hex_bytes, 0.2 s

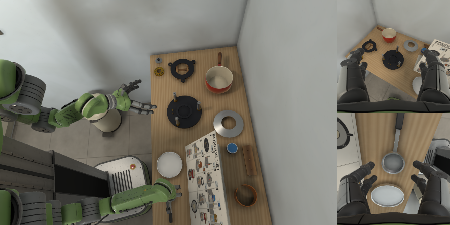R -142 1218 70, 0 100 0, -98 0 -20, 85, tips 19 -50 147, 18 50 147, -18 50 147, -18 -50 147. L -209 878 456, 71 58 40, 49 0 -87, 126, tips 18 74 147, 18 -74 147, -18 -74 147, -18 74 147. Base. Camera 2040, -11 91 39, 99 11 0

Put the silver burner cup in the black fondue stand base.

8177FD8B88198057E3532800800800800800800800800800800800800800800800800800800000800800800800800800800800800800800800800800800
